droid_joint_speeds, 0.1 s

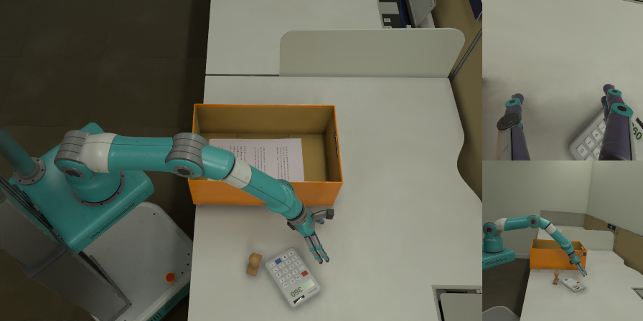R joints 54 68 62 -37 17 106, 416 -539 50, 25 -57 -79, -73 -64 23, 106, tips 0 -64 122, 10 62 123, -10 62 123. Torso joints 528. Camera -31 -682 1247, 34 35 -87, 72 -70 -1

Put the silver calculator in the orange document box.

[0.01, -0.07, 0.13, -0.53, 0.06, 0.80, 0.00, 0.000, 0.000, 0.000, 0.000, 0.000, 0.000, 0.000, 0.000, 0.000, 0.000]
